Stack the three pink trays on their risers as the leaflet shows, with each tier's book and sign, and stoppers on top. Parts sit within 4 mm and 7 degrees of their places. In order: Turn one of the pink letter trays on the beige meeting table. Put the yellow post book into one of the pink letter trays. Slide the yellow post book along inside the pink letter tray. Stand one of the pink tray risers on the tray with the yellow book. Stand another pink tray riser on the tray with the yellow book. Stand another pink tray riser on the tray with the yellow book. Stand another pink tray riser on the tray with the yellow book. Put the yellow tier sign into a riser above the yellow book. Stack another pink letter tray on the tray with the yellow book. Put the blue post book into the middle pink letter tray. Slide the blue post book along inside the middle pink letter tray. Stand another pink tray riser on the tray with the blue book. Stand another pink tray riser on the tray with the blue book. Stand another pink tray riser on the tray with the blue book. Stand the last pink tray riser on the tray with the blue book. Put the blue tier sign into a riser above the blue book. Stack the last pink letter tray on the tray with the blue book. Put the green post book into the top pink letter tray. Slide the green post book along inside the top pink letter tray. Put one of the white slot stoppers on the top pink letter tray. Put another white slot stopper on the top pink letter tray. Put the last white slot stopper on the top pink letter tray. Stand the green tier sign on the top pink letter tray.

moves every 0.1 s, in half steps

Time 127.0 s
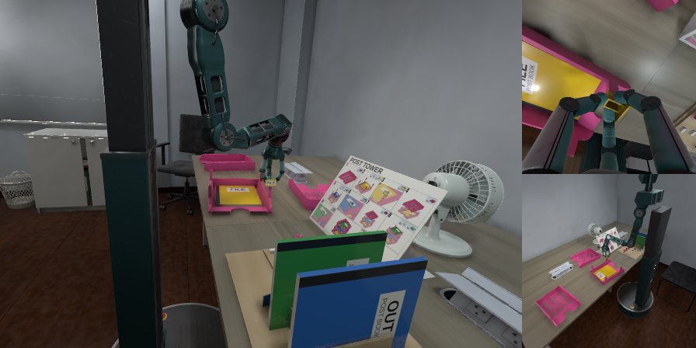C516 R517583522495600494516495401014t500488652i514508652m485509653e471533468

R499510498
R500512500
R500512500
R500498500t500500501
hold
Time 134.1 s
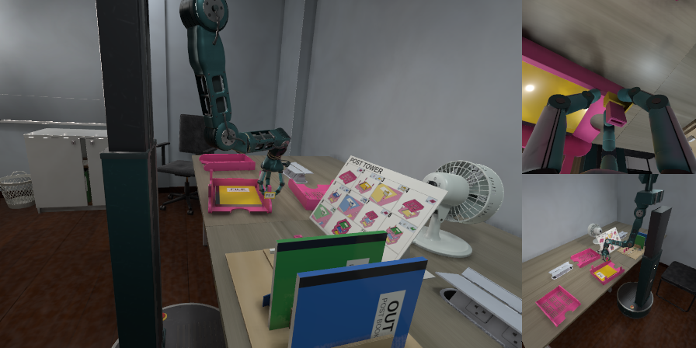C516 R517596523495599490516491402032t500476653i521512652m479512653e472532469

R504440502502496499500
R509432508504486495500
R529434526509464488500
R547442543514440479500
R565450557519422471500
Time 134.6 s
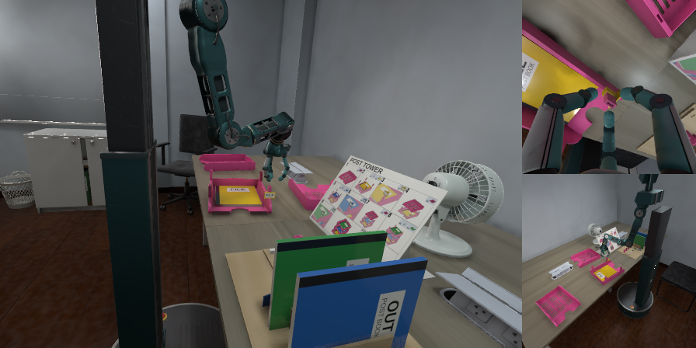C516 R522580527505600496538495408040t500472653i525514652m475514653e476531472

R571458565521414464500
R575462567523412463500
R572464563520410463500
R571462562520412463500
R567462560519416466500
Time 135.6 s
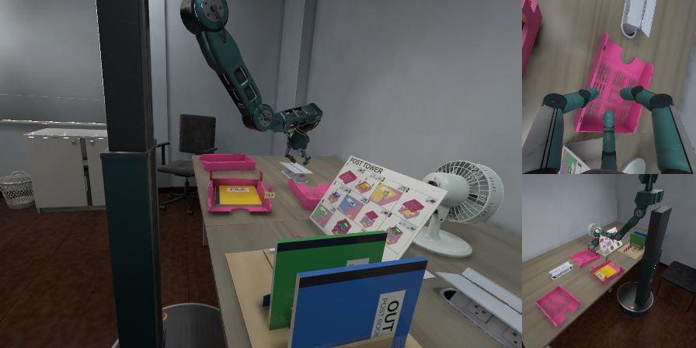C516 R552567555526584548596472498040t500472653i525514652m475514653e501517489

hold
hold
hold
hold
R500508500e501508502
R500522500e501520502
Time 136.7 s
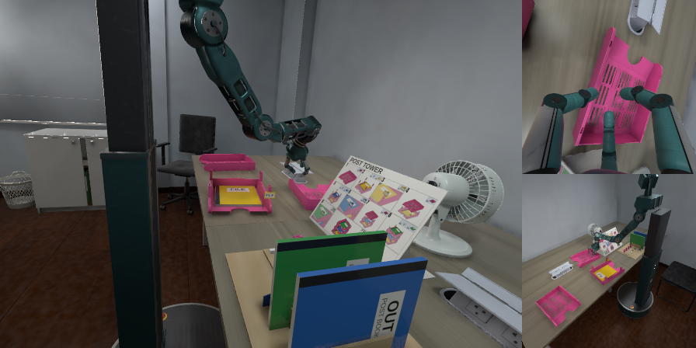C516 R552580556526583549596471499040t500472653i525514652m475514653e501527489

R500538500e501542502
R500540500e500542500
R500544500e500542500
R500542500e500542500
R500540500e500542500
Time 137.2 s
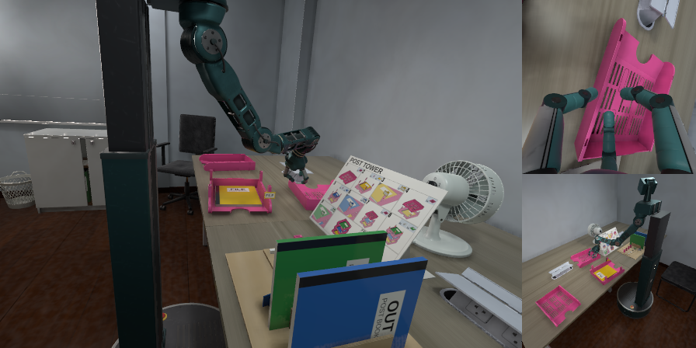C516 R552590556526583549596471499040t500472653i525514652m475514653e501538489

R500534500e501542502
R500522500e501536502
hold
hold
hold
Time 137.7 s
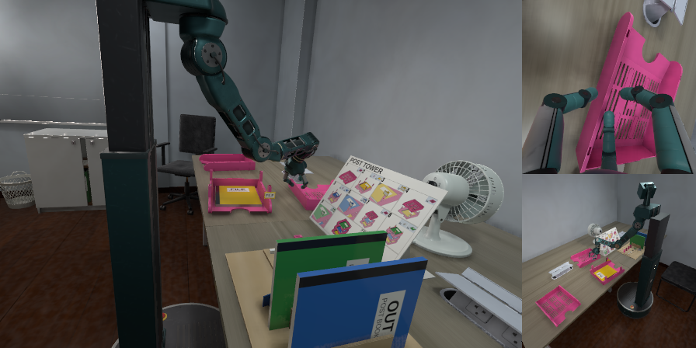C516 R552595556526583549596471499040t500472653i525514652m475514653e501544489

hold
hold
R504514505t500501500m501500500
R510528510t500507498i493496498m508495497
R512534516t500503500i499499500m502499500
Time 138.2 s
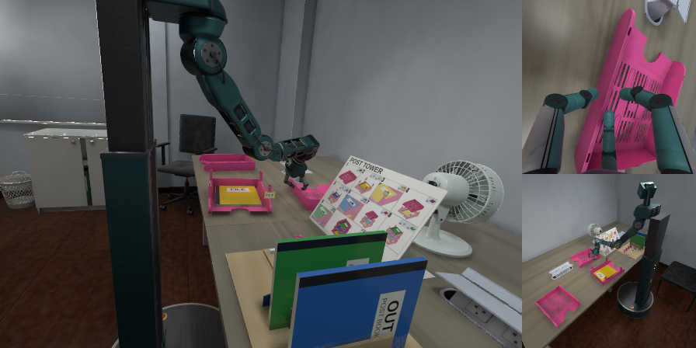C516 R554598558526583549596471499033t500475652i522513651m479512651e502543490

R510534517498502501500t500505498i495497498m506497498
R509534518t500511496i487492494m514492494
R508530517t500499501i501500501m499501501
R508522514t500495502
R506518511t500492503m490506504
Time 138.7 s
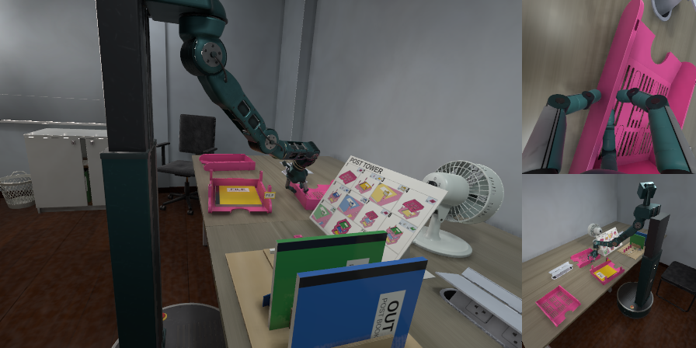C516 R556606562526584548596471498030t500476652i520512652m480511652e506538495

R505510506m496503502
Rt500499500m499501500
hold
hold
Rt500505500i496498500m504497500
hold
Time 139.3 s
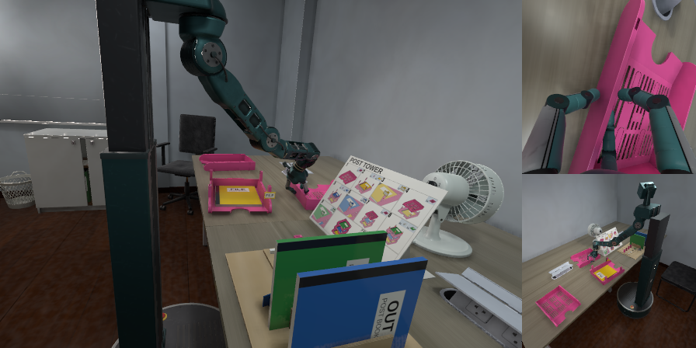C516 R556607562526584548596471498031t500476653i520512652m480512652e507536496

Rt500505500i496498500m504498500
Rt500499500i496498500m505497500
Ri496498500
Ri496498500m504497500
Ri496498500m505497500
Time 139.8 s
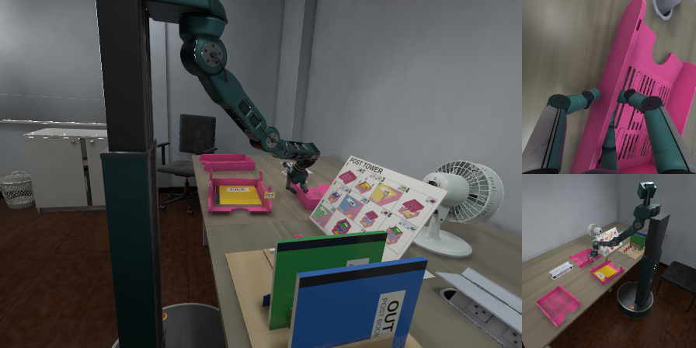C516 R556607562526584548596471498022t500476653i515509652m486508653e507536496

Ri496498500m505497500
Ri496498500m505497500
Ri496498500m505497500
Ri496497500m506497499
Ri496497500m506497499
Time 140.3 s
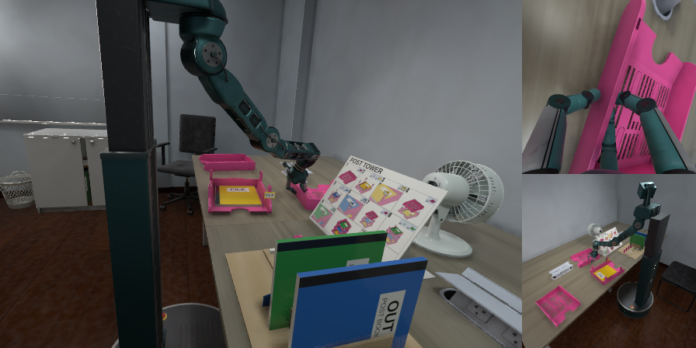C516 R556607562526584548596471498013t500476653i509505653m492505653e507536496

Ri495497500m505497499
Ri495497500
Rt500511496i488493492m513492491
Rt500522490i476486480m525485479
Rt500529484i468482469m534481468
hold
Rm533481469
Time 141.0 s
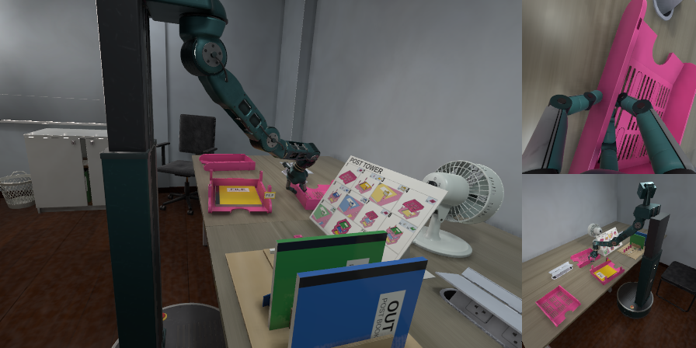C516 R556607562526584548596471498005t500480651i505503652m495503652e507536496

hold
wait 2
R500486500
R500472500
R500454500
R500440500
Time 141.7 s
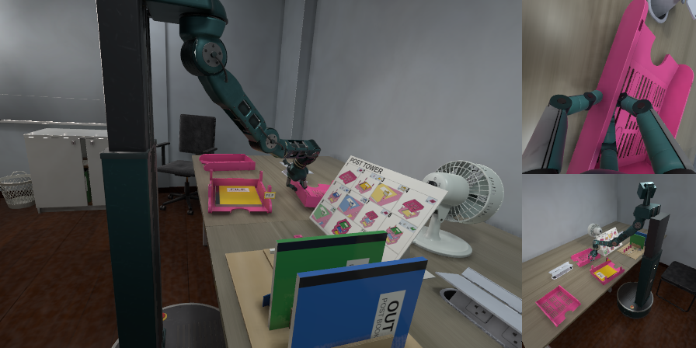C516 R556602562526584548596472498005t500480651i505503652m495503652e506537495

R500432500502500499500
R500434500
R500446500
R500460500
R500478500
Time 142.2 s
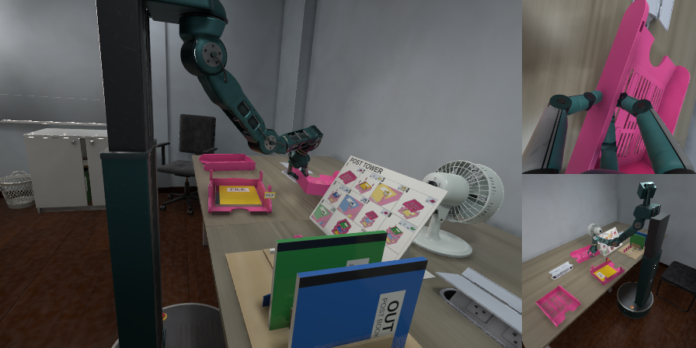C516 R556588562525584548596472498005t500480651i505503652m495503652e506538494

hold
hold
hold
hold
R486494511500506497500
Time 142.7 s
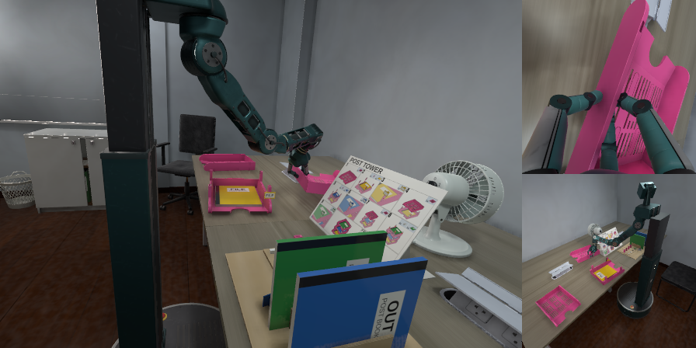C516 R556587562525584548596472498005t500480651i505503652m495503652e506538494

R469486525500514497500
R448476544502524496500
R432470556502532496500
R420466560502540496500
R415462556501546494500
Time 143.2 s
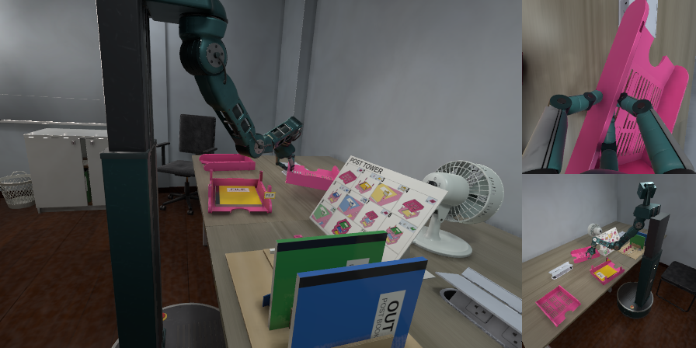C516 R541580575539583540591471472005t500480651i505503652m495503652e495543498

R415458546501550494500
R418458534504552495500
R424462519504552495500
R432464506502552496500
R441466491502552496500
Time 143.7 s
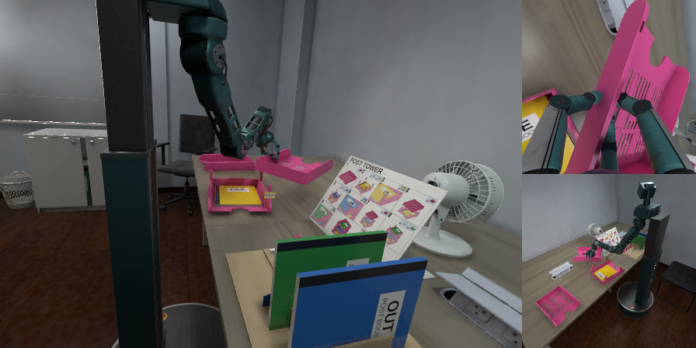C516 R522570580555581519569469434005t500480651i505503652m495503652e480547503

R446468478501552494500
R453472463499552496500
R460476453499552496500
R469482438498552494500
R475486426498552494500
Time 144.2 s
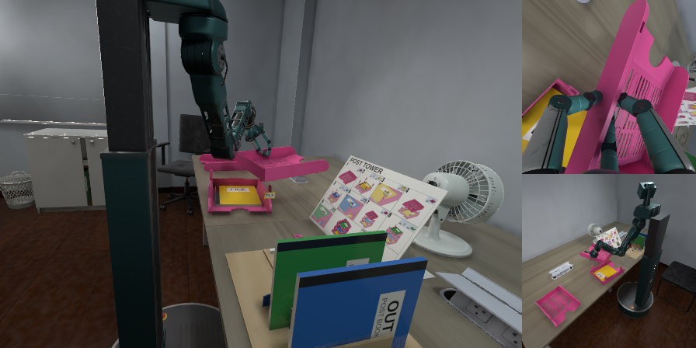C516 R512564568561579493531468411005t500480651i505503652m495503652e470549503

R484490415498552494500
R493494403496550495500
R501496394496548495500
R509500391496546495500
R516504391494542495500
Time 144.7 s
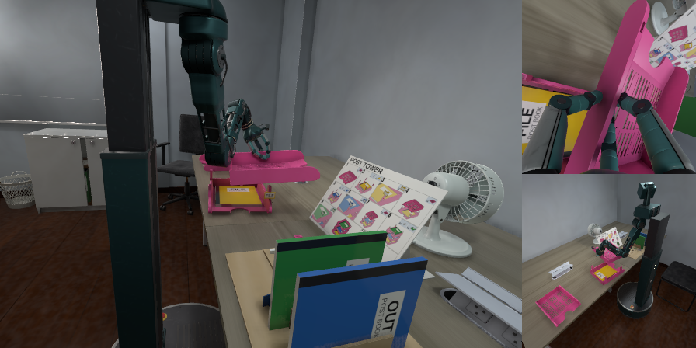C516 R511563542555577468490468406005t500480651i505503652m495503652e467554494

R522504392494540495500
R529504391494536495500
R534506392493534498500
R538506394493530498500
R542504396495528496500
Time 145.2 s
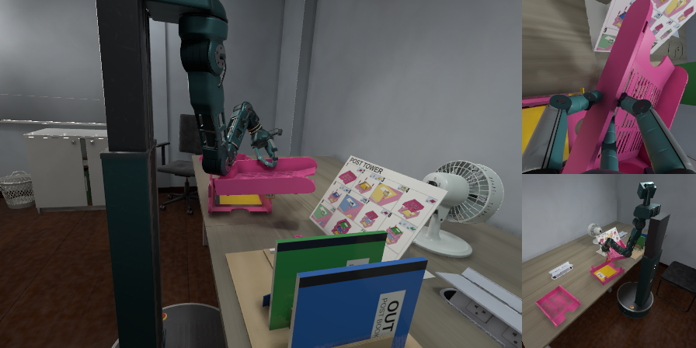C516 R519565514545575451462467414005t500480651i505503652m495503652e467558482

R548504400495526496500
R552502402493524498500
R558500404493522498500
R561498407495520496500
R566494411495516496500
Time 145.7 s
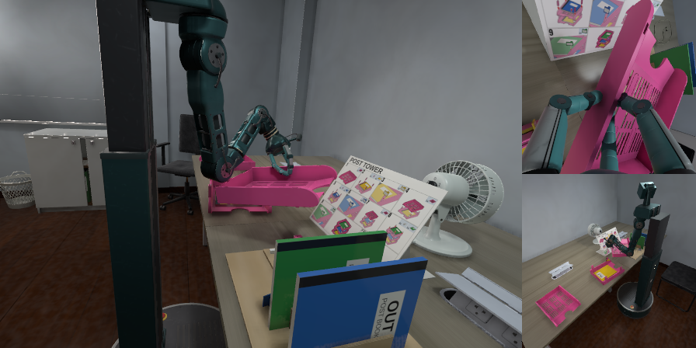C516 R533565489537572441444467424005t500480651i505503652m495503652e469560472

R568490414495514496500
R574484418495512496500
R576480421495512496500
R578476424495510496500
R581472427495510496500
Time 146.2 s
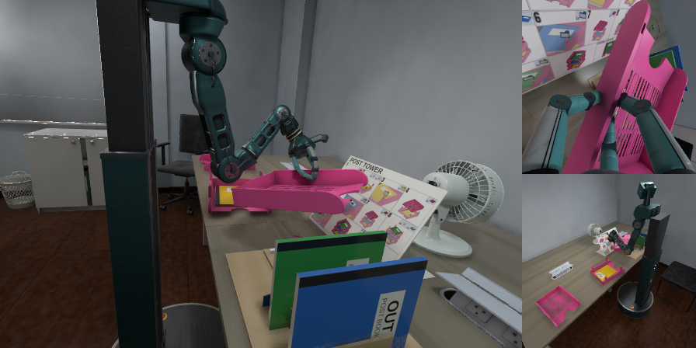C516 R551561468532570436435467432005t500480651i505503652m495503652e477559469

R579468429495508496500
R577462430495506496500
R577456433496506495500
R575450434498506497500
R572444436498504497500
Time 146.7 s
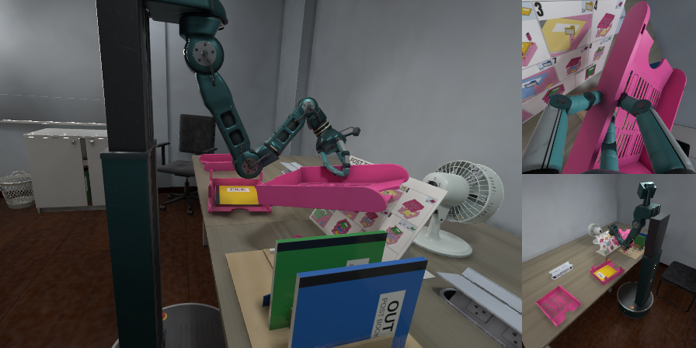C516 R571550450530568433429468437005t500480651i505503652m495503652e494554468

R569442436498504497500
R560444440
R551450447496502498500
R539458461496502498500
R529468471
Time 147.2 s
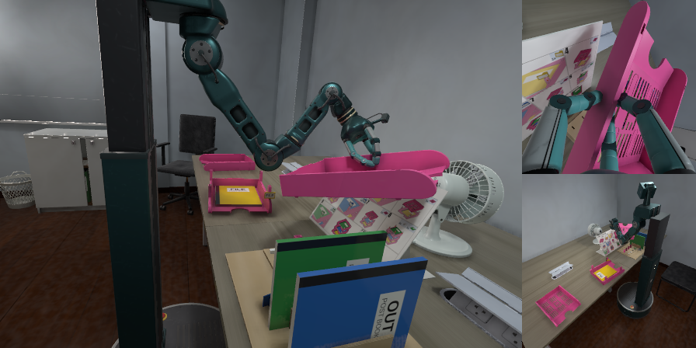C516 R584538437529566431427469439005t500480651i505503652m495503652e510545463

R515480484
hold
hold
hold
hold
R498498501497502502500
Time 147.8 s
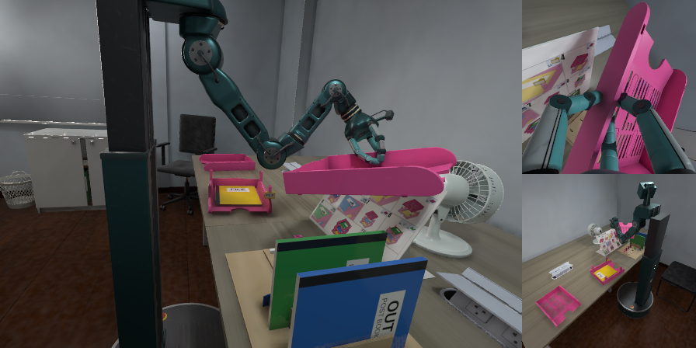C516 R586537435530566431427469439005t500480651i505503652m495503652e512543462

B499500497
B498500490
B496500482
R499498498 B495500475
B493500468
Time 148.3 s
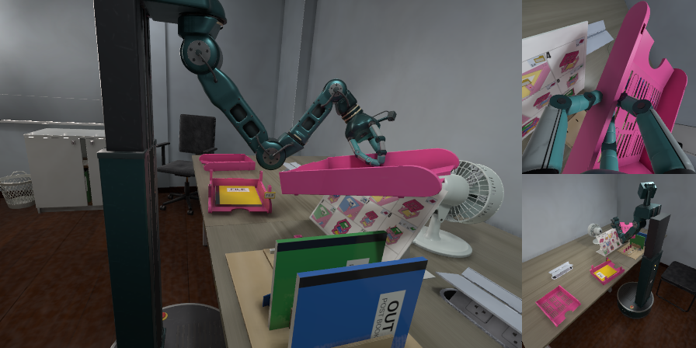C516 R584537429526566429424468443005t500480651i505503652m495503652e512543459

B491500461
R499498498 B489500454
B488501447
B487501441
R499498498 B486501437
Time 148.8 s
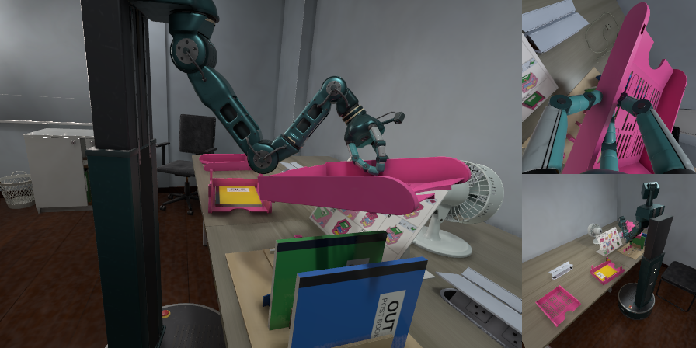C516 R572537404513566426416468457005t500480651i505503652m495503652e506543445

B485501432
B484501427
B483501423
R497498500 B482501420
B481502416
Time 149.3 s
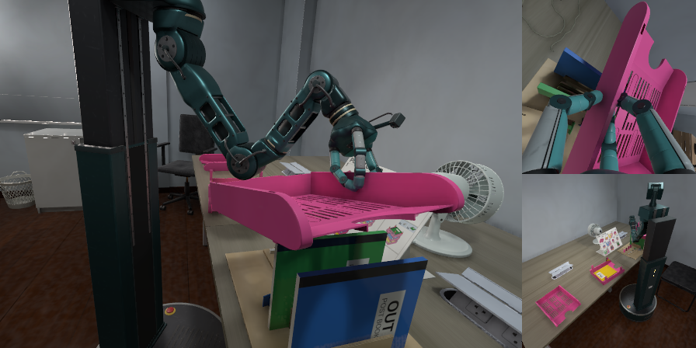C516 R546537370494566425407468480005t500480651i505503652m495503652e494543427

B481502413
B480502412
B480502411
B480502410
B480502410
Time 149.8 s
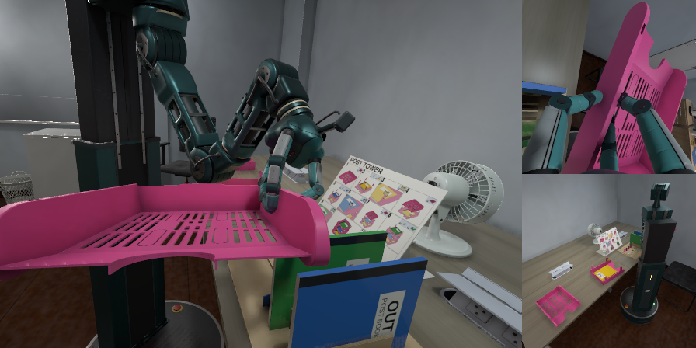C516 R505537340471566431406468510005t500480651i505503652m495503652e472543411

B480502411
B480502413
B481502415
B481502417
B482502420
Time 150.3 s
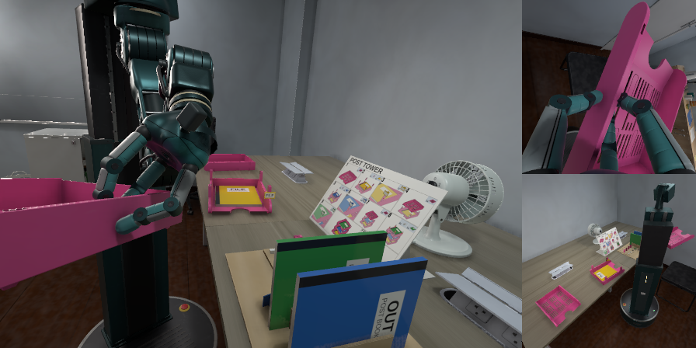C516 R456537324451566443413468538005t500480651i505503652m495503652e448543402

B483502423
B484502428
B485502432
B486501438
B487501443
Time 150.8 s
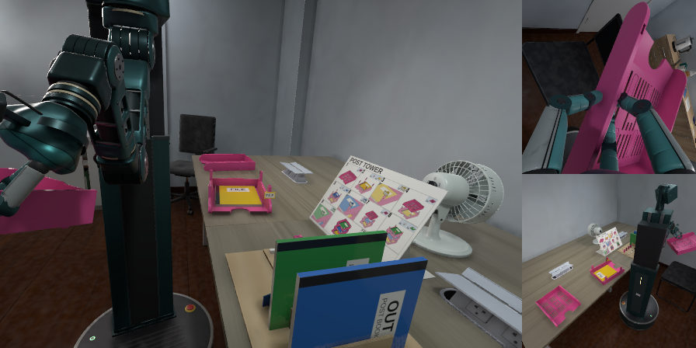C516 R415537323438566457426468559005t500480651i505503652m495503652e426543400

R504498502 B489501448
B490501454
B492501461
B493501468
R503500500 B495501475
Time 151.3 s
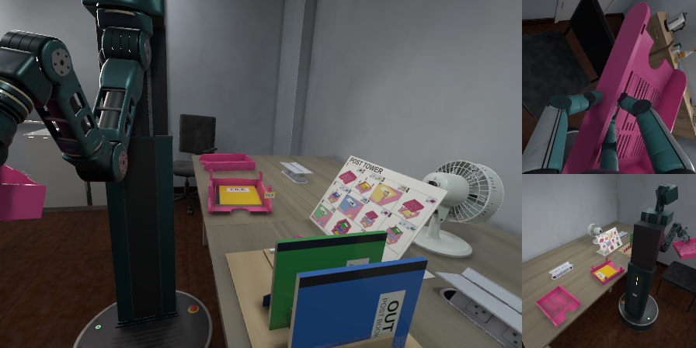C516 R390537328432566467436468570005t500480651i505503652m495503652e413543402

B496501482
B498501489
R503498500 B498501495
B494501499
B487501500
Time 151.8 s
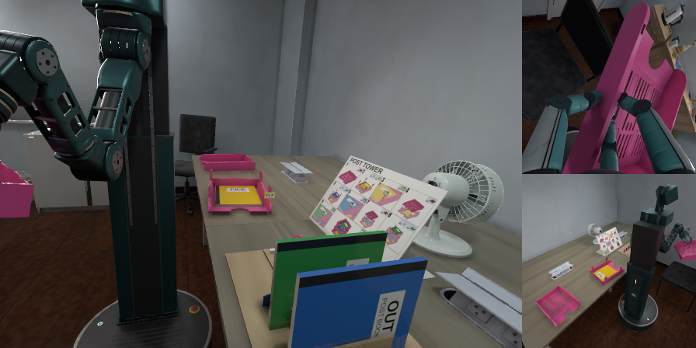C516 R385537330431566470439468572005t500480651i505503652m495503652e410543404

B478501502
B469501504
B461500507
B454500508
B448500507
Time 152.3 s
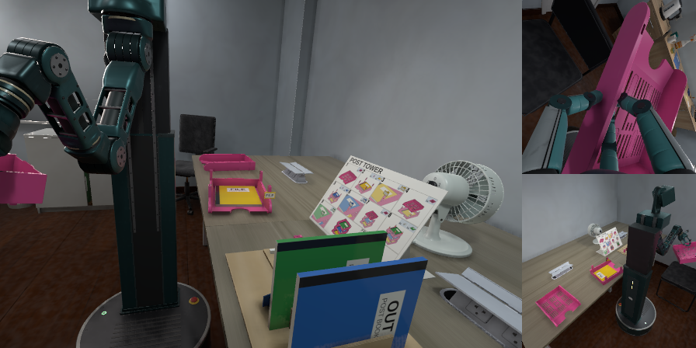C516 R379537346431566471439468573005t500480651i505503652m495503652e405543419

B442499506
B436499507
B432499506
B429499504
B426499504
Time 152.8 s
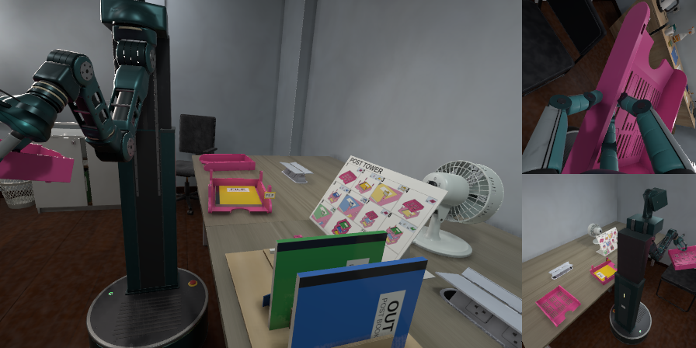C516 R371537377431566470439468572005t500480651i505503652m495503652e397543451

B424499503
B424499502
B425499502
B426499501
B429499500
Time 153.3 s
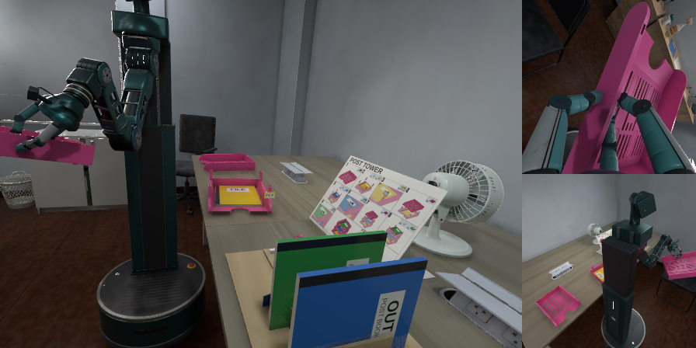C516 R361537414431566470438468572005t500480651i505503652m495503652e386543488

B432499500
R502500499503500500500 B436499499
B441499499
B448499498
R500500497 B454499498
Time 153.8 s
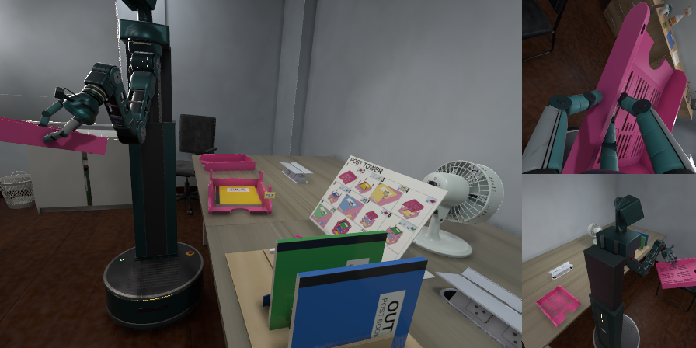C516 R352537445431566470438468571005t500480651i505503652m495503652e377543518

B461499498
B469499498
B478499498
B486499498
B493499499
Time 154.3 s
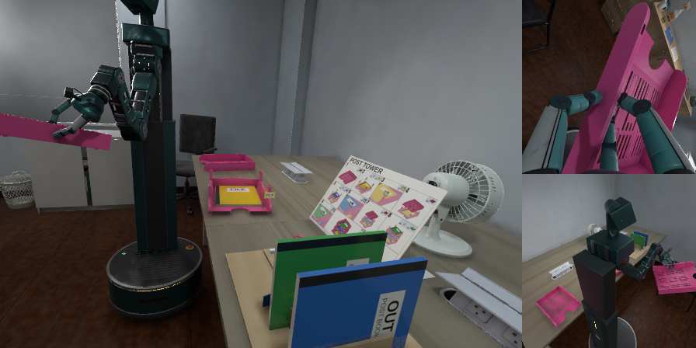C516 R348537459431566470438468572005t500480651i505503652m495503652e373542532

B499499503
B503499510
B505499519
B506499528
R503498500 B507500535
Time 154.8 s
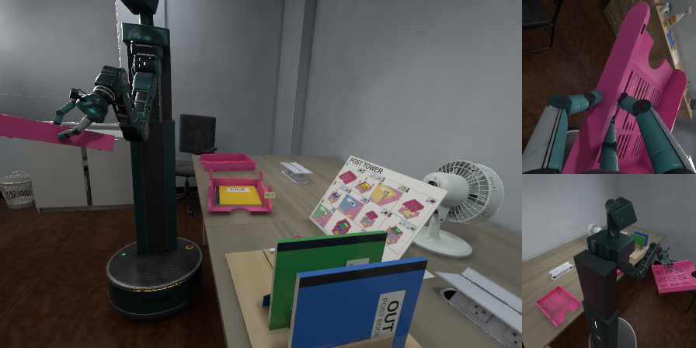C516 R354537457433566467435468569005t500480651i505503652m495503652e376542531

R504498502 B509500542
B511500548
B512500554
B514500560
R503498500501498502500 B515500566
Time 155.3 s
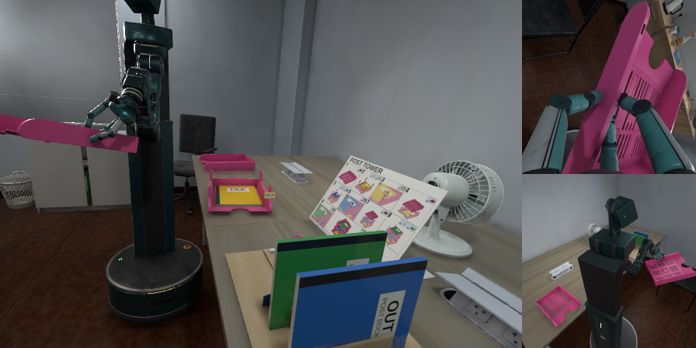C516 R381537453439566457425468557005t500480651i505503652m495503652e390542530

B516500572
B517501578
B519501582
B520501587
R503500500 B520501590
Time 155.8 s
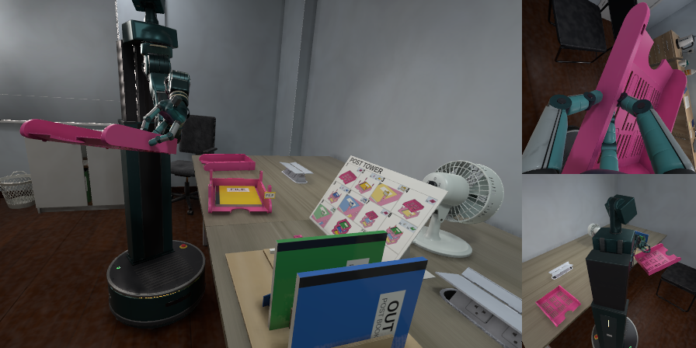C516 R423537455453566442412468535005t500480651i505503652m495503652e412542531

B520501593
B521502594
B521502595
B522502596
B522502595
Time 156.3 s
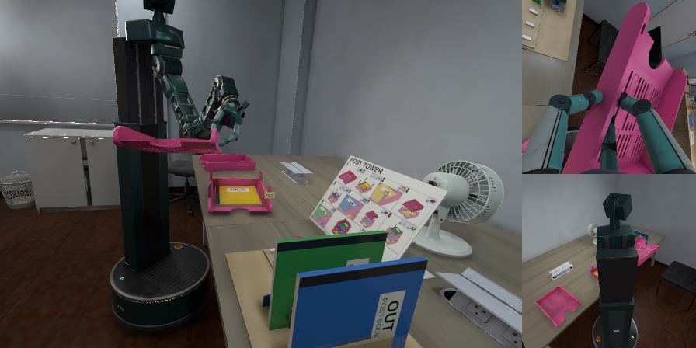C516 R472537472473566430405468506005t500480651i505503652m495503652e437543541

B521502594
B520502593
B520502590
B520502586
B519502582
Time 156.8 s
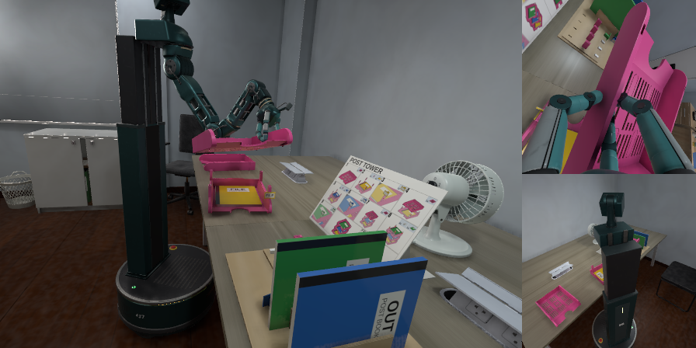C516 R512537503496566425408468477005t500480651i505503652m495503652e457543558

B518502579
B517502574
B516501568
R497496500 B515501561
B513501556
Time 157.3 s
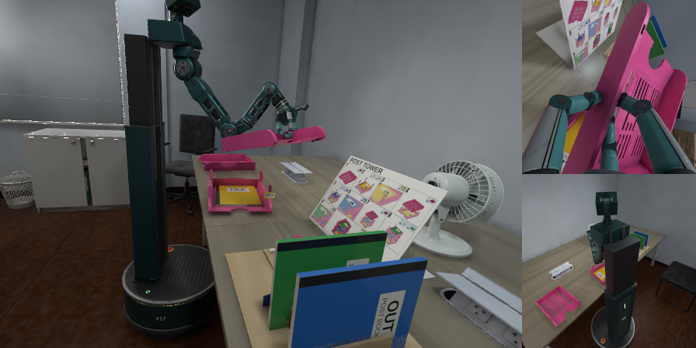C516 R536537536515566427417468454005t500480651i505503652m495503652e470542576

B512501550
B510501543
R497498500 B509501535
B506501528
B505501520
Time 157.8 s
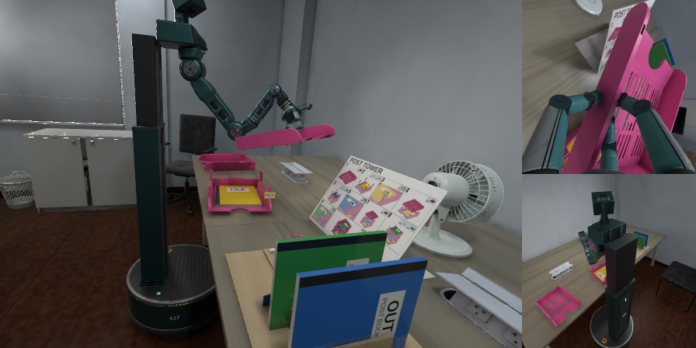C516 R546537558526566430425468443005t500480651i505503652m495503652e475542587

R499498498 B503500513
R498498497
hold
hold
hold
